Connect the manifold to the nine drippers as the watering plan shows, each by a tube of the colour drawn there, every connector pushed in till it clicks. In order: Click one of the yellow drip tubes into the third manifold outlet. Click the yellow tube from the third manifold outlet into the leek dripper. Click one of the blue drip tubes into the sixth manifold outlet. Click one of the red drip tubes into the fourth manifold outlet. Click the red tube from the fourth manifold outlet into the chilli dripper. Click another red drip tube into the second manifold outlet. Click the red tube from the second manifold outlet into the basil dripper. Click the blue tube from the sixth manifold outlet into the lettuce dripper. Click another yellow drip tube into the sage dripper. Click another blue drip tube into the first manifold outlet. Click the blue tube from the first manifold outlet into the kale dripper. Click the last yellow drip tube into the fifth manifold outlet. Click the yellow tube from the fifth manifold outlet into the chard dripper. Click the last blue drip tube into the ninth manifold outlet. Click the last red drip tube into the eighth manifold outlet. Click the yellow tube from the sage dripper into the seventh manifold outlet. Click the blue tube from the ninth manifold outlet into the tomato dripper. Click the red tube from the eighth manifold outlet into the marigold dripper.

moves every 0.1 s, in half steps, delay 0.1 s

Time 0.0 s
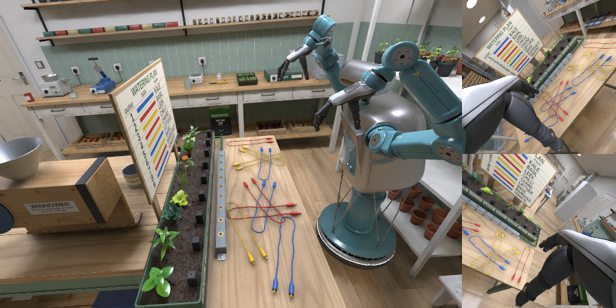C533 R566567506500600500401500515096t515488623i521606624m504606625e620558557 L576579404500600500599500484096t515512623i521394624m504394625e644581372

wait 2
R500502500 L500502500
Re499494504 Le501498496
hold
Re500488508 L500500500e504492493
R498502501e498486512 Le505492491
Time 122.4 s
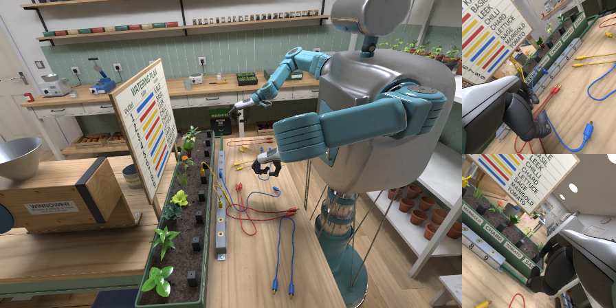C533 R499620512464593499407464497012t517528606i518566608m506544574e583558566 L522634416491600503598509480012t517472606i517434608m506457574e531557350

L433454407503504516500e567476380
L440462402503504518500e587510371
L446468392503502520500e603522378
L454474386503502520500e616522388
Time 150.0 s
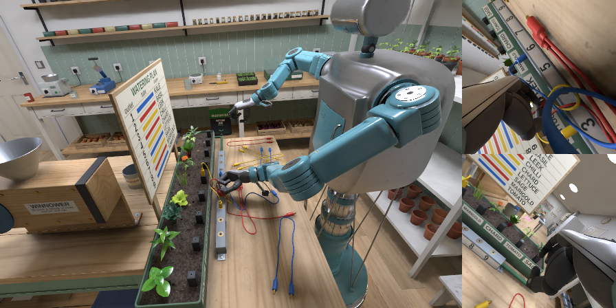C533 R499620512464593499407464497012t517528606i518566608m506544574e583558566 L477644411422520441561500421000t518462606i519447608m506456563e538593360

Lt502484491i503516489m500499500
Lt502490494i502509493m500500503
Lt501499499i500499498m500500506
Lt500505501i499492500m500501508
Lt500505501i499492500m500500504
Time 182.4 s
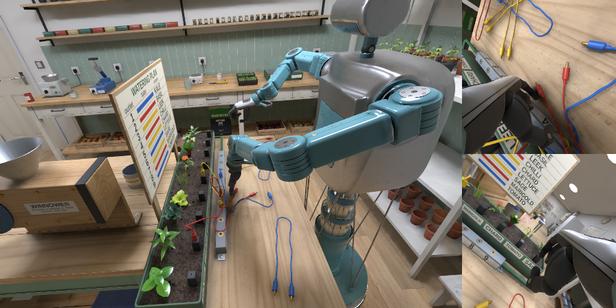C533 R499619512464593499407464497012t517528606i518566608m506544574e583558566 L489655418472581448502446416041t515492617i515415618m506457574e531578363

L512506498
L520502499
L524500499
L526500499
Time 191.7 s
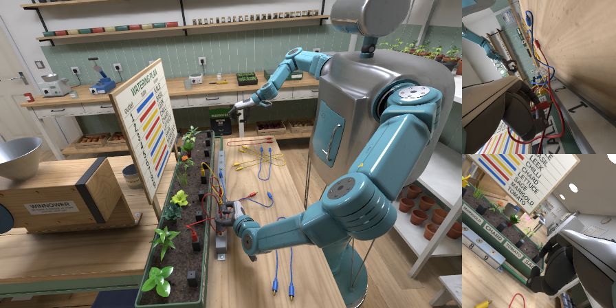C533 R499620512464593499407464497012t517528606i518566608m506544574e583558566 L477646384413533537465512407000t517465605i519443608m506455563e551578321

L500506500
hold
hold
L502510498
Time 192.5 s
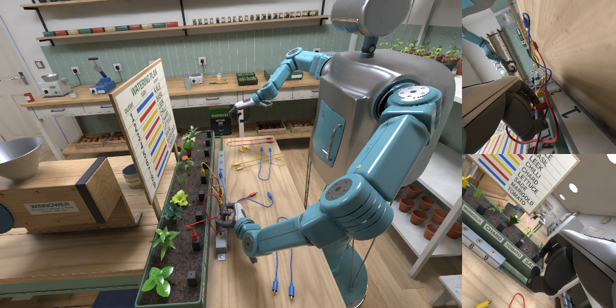C533 R499619512464593499407464497012t517528606i518566608m506544574e583558566 L477648384413533537464512407000t516464605i519443608m506455563e551579322

L502514496
L500508496
L498502498500500500500
L498502498t508476485m500499500
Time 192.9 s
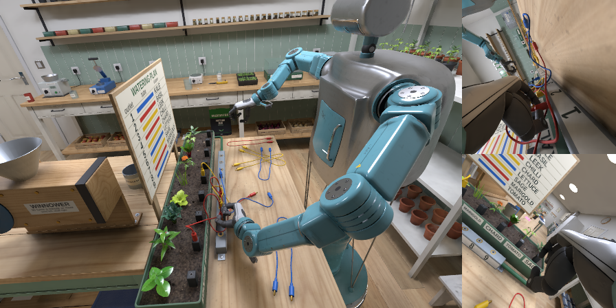C533 R499620512464593499407464497012t517528606i518566608m506544574e583558566 L477648384414534537465512407000t516464605i519443608m506455563e551579322

hold
hold
hold
L500500500
hold
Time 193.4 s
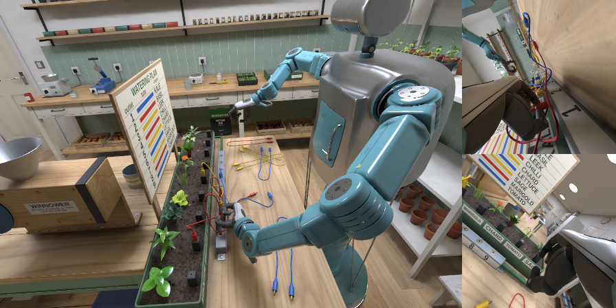C533 R499619512464593499407464497012t517528606i518566608m506544574e583558566 L477648384413533538464512407001t517465605i519443608m506455563e551579322

hold
hold
L500500500
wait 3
Lt504482491i504518489
Lt501495498i501506498
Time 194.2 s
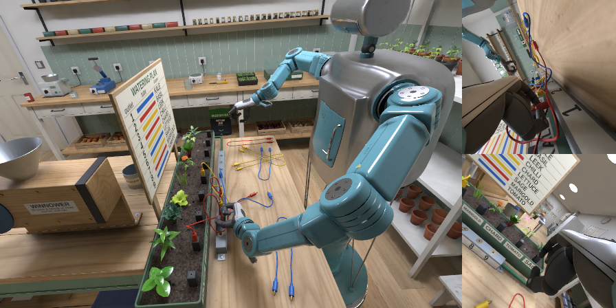C533 R499620512464593499407464497012t517528606i518566608m506544574e583558566 L477648384413533537464512407001t518465605i519443608m506455563e551579322

Lt500501500i501500500
Lt500501499i500499499
Lt501502500i500499499
Li500499499
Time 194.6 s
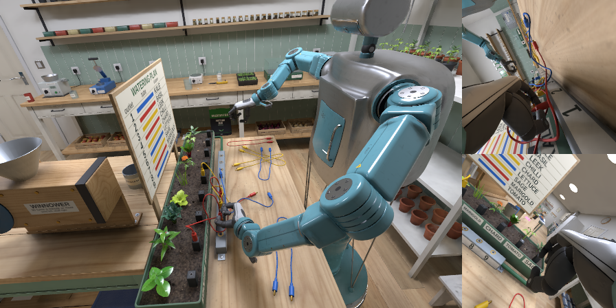C533 R499620512464593499407464497012t517528606i518566608m506544574e583558566 L477648384413533537464512407004t517467606i519441608m506455563e551579322

L500500500500500502500t501503500i500498500
L502496498496502510500t500505501i499494499m500501505
L506490496493504520500t500504500m500500506
L506488496491504524500t499501500i499497500m500500506
L504488496491504520500t500498500m500500505
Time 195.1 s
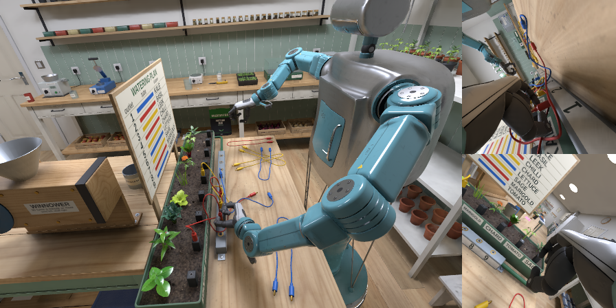C533 R499620512464593499407464497012t517528606i518566608m506544574e583558566 L478647383412528538462507408011t518472606i518436607m506455567e552579321

L502492498496502512500t500498500i500501500m500501505
Li500501500m500501504
L502500500m500500502
Lm500500501
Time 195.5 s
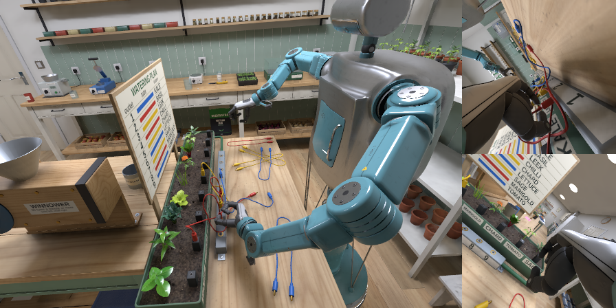C533 R499620512464593499407464497012t517528606i518566608m506544574e583558566 L478645383410521538461500408009t518470606i518436608m506456573e553579320

Lt500498500i501503500
Lt500496500i501505500
L500502500t500496500
Lt500497500i500505500
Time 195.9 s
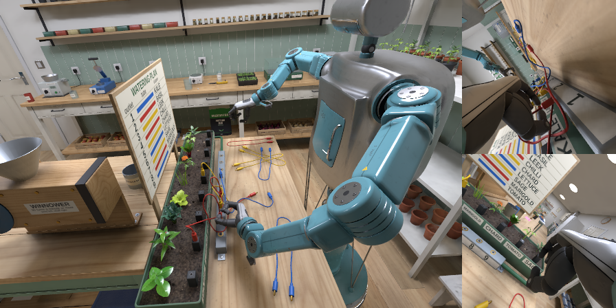C533 R499620512464593499407464497012t517528606i518566608m506544574e583558566 L478645383410521538461500408004t518468606i518439608m506456574e554579319

Lt500498500i500505500
Lt500498500i501505500
Lt500498500i500500499
L498500498t500497500i500499499
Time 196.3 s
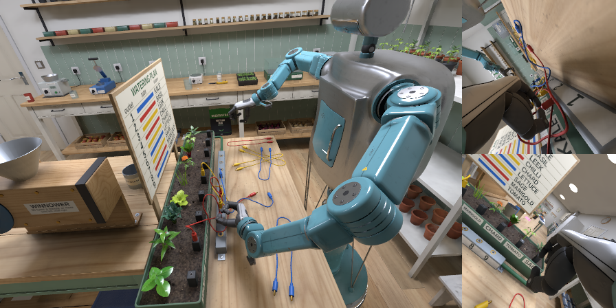C533 R499620512464593499407464497012t517528606i518566608m506544574e583558566 L478645383410521538461500408000t518464606i519444608m506456574e553579319

Lt500502500i500501500
Lt500497497i501507497m500500498
Lt501493495i502511495m500500497
Lt501489494i502512493m500500497
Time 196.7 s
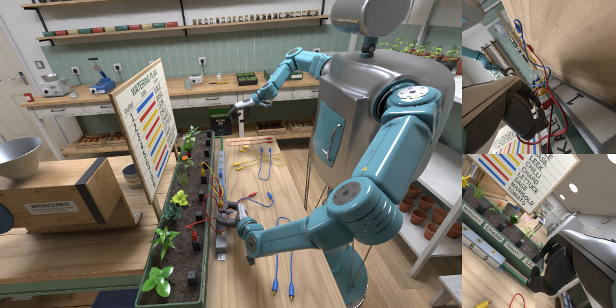C533 R499620512464593499407464497012t517528606i518566608m506544574e583558566 L478644383410521538461500408000t518463605i519445607m506456573e553579320

Lt502488494i503512493m500500497
Lt501487493i502514491m500500497
Lt501484491i502517489m500500497
Lt502484490m500500497
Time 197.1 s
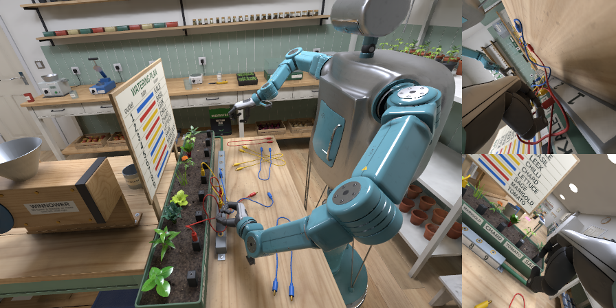C533 R499620512464593499407464497012t517528606i518566608m506544574e583558566 L478644383410520538461500408000t518462606i519446608m506456569e553579320

Li504517489m500500497
Lt502483489m500500497
hold
L502506498t502482488i504519487m500499497
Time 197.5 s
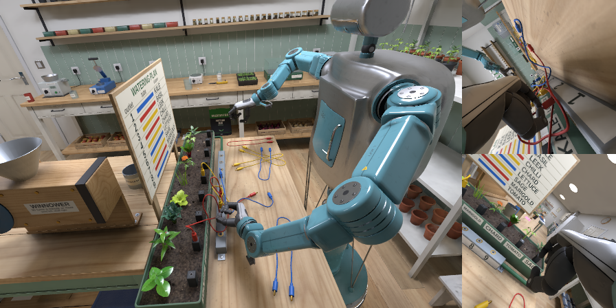C533 R499620512464593499407464497012t517528606i518566608m506544574e583558566 L478644383410520538461500408000t518462606i519446608m507456565e553579320

L502512498t503481487i505519486
L504518498t503480487i505520485
L506524496
L506528496
L508532496
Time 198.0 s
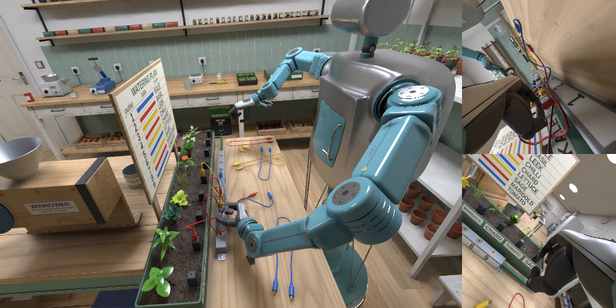C533 R499619512464593499407464497012t517528606i518566608m506544574e583558566 L478645383410519539461500408000t517462606i519446609m507455563e553580320

L506530496
hold
L508530496
hold
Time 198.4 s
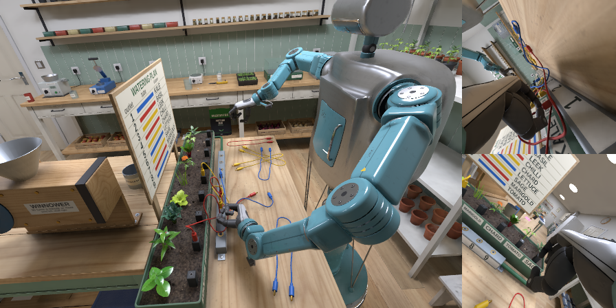C533 R499619512464593499407464497012t517528606i518566608m506544574e583558566 L478646383410519539461500408000t517462606i519446609m507455563e553581321

L506528496
L504522496
L502514498
L500506500
L498500500
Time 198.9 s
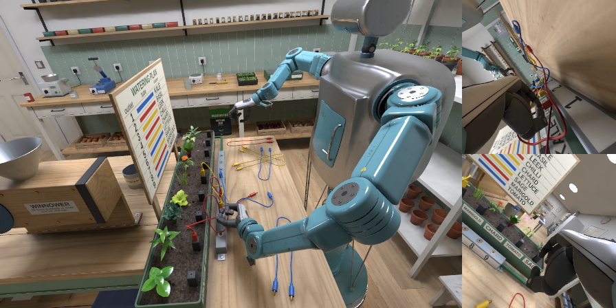C533 R499620512464593499407464497012t517528606i518566608m506544574e583558566 L478646383410520539461500408000t517462606i519446609m507455563e553581320

L498498500
hold
Lt503482488i504519486
Lt503484490i504516489
Li504517488
Lt502489493i503511492m500501503
Lt501498498i501500497m500502507
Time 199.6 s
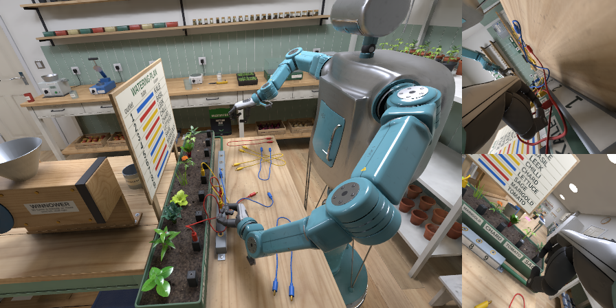C533 R499619512464593499407464497012t517528606i518566608m506544574e583558566 L478646383410521538461500408000t518462607i519446609m507455563e553580320

Lt500505500i499493499m500502508
Lt500506501i499492500m500500508
L500500502t499506501i499493501
Lt500502500i500498500m500500502
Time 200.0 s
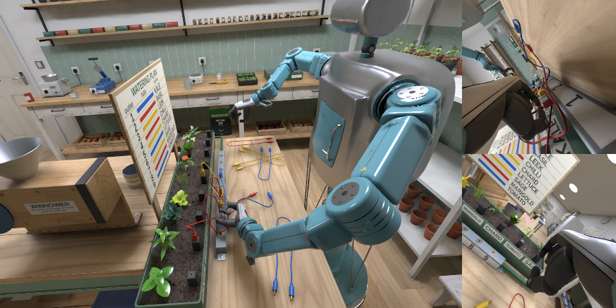C533 R499619512464593499407464497012t517528606i518566608m506544574e583558566 L478645383410520538461500408003t518467607i518440608m507457572e553580320

Lm500500501
L504498498t500503500i500497500
L516488495t499505500i499496500
L532474493i499496500
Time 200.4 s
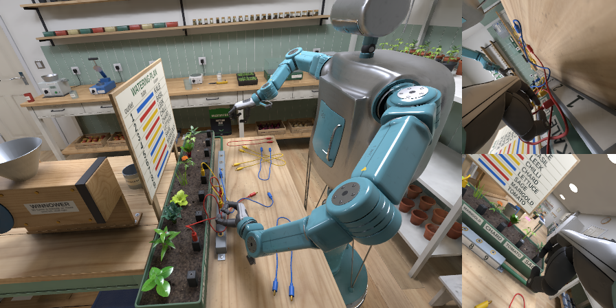C533 R499620512464593499407464497012t517528606i518566608m506544574e583558566 L479645383410521538461500408007t518469606i518437608m507457574e553580320

L552458502500492504500t500502500
L563450518502484506500
L565458538506478500500
L558468554510474496500
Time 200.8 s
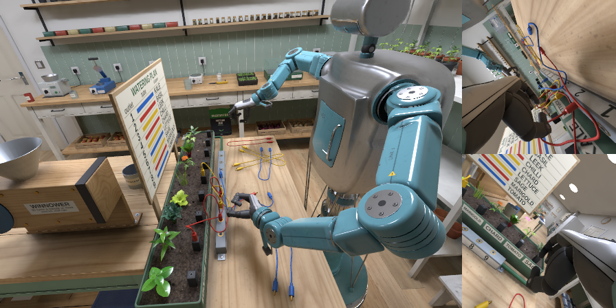C533 R499619512464593499407464497012t517528606i518566608m506544574e583558566 L490636385407518531469500405011t517472606i517434608m507457574e563577311

L550476558512474490500i500501500
L540486554513476482500t500499500
L530496551513480474500
L524502551513480470500
